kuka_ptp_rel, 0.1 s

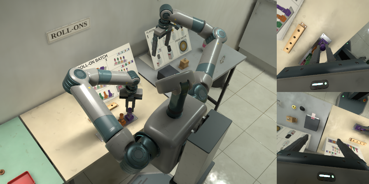R joints 133 75 -106 110 -71 110 -143, 454 -484 1117, 0 -1 -100, 0 100 -1, 128. L joints 109 -5 -108 113 -80 66 61, 392 -128 890, 0 0 -100, -78 -63 0, 22. Torso joints 644. Base. Camera -239 694 2137, 40 -56 -72, -78 -63 6

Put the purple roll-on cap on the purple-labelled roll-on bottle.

L: PTP_REL {A1 -0.60, A2 0.28, A3 0.45, A4 0.05, A5 -0.45, A6 0.69, A7 -12.12}
L: GRIP(0.0)
